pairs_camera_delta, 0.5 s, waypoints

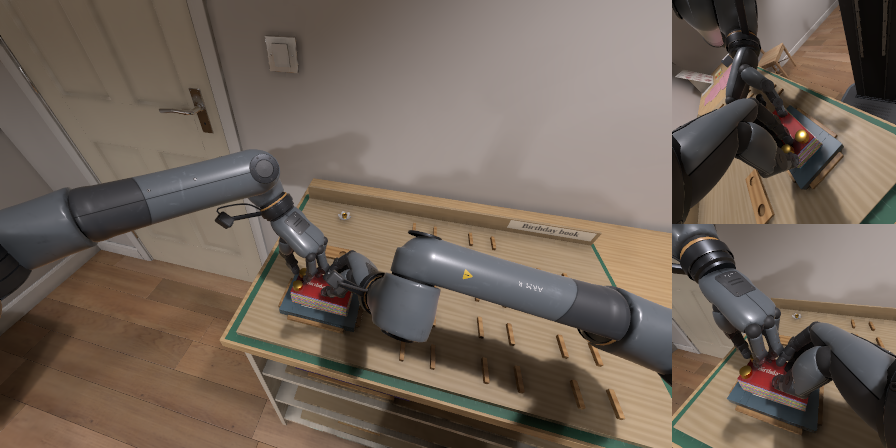R -13 119 555, -59 47 65, 26 -66 71, 14, tips 17 32 124, 25 62 124, 6 62 124, -13 40 66. L -65 99 585, 0 73 68, -86 -34 37, 16, tips 20 -27 124, 24 -58 125, 6 -60 125, -13 -40 60. Base. Camera 559, 0 -73 -68

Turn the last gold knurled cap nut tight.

R: position x=+0 y=+2 z=+2 rotation rx=-0.3 ry=+0.1 rz=+0.0 grip=+1 thumb thumb_x=+0 thumb_y=+0 thumb_z=+0 index index_x=+0 index_y=+0 index_z=+0 middle middle_x=+0 middle_y=+3 middle_z=+1 ring ring_x=+0 ring_y=+0 ring_z=+1 | L: position x=-1 y=+0 z=+0 rotation rx=+0.3 ry=-30.8 rz=-28.2 grip=-4 thumb thumb_x=-3 thumb_y=-4 thumb_z=-1 index index_x=+0 index_y=-4 index_z=+0 middle middle_x=+0 middle_y=+3 middle_z=+0 ring ring_x=+0 ring_y=+0 ring_z=+7 | base forward=+0 left=+0 turn_left=+0.0
